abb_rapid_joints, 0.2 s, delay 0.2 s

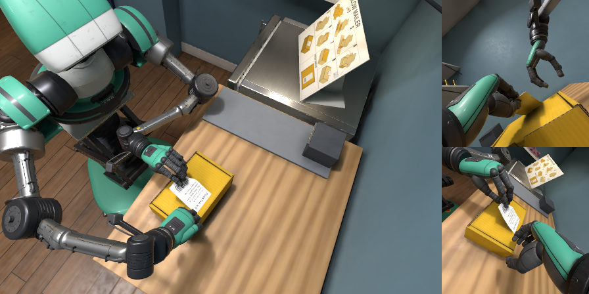R joints 91 36 -53 67 102 -96 -58, 596 -175 978, 0 0 -100, 0 100 0, 39, tips 15 20 124, 21 74 125, 4 74 125, -13 75 122, -28 77 109. L joints 77 14 -89 118 -35 -102 78, 511 -72 987, 88 5 -47, -47 4 -88, 0, tips 15 -42 123, 21 -51 126, 3 -51 125, -12 -43 119, -27 -48 109. Torso joints 175. Base. Camera 742 -258 1724, -24 42 -87, 80 59 6
T_ROB_R: MoveAbsJ [91.1,36.1,-53.2,66.9,101.9,-95.7,-57.8], vmax, fine, tool0;
T_ROB_R: g_MoveTo 38.6;
T_ROB_R: Set_thumb [15.1,20.1,124.2];
T_ROB_R: Set_index [21.3,73.5,124.8];
T_ROB_R: Set_middle [4.1,73.7,125.2];
T_ROB_R: Set_ring [-12.5,74.7,122.0];
T_ROB_R: Set_little [-27.8,76.6,109.3];
T_ROB_L: MoveAbsJ [77.2,13.9,-89.3,118.0,-34.8,-102.2,77.6], vmax, fine, tool0;
T_ROB_L: g_MoveTo 0.0;
T_ROB_L: Set_thumb [14.8,-42.4,123.2];
T_ROB_L: Set_index [20.5,-51.3,125.7];
T_ROB_L: Set_middle [2.9,-51.5,124.7];
T_ROB_L: Set_ring [-11.8,-42.9,119.4];
T_ROB_L: Set_little [-26.5,-47.6,108.6];
Set_torso [175.0];
Set_base [0.0,0.0,0.0];

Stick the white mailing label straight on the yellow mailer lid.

T_ROB_R: g_MoveTo 39.1;
T_ROB_R: Set_thumb [15.2,20.7,124.3];
T_ROB_R: Set_index [21.3,73.6,124.8];
T_ROB_R: Set_middle [4.0,73.9,125.1];
T_ROB_R: Set_ring [-12.5,75.3,122.0];
T_ROB_R: Set_little [-27.7,77.2,109.3];
T_ROB_L: MoveAbsJ [77.0,14.1,-89.5,118.1,-35.1,-101.9,77.7], vmax, fine, tool0;
T_ROB_L: Set_thumb [16.1,-70.5,109.1];
T_ROB_L: Set_index [18.8,-26.8,112.6];
T_ROB_L: Set_middle [4.9,-39.6,117.8];
T_ROB_L: Set_ring [-12.0,-43.7,119.7];
T_ROB_L: Set_little [-26.5,-47.5,108.5];
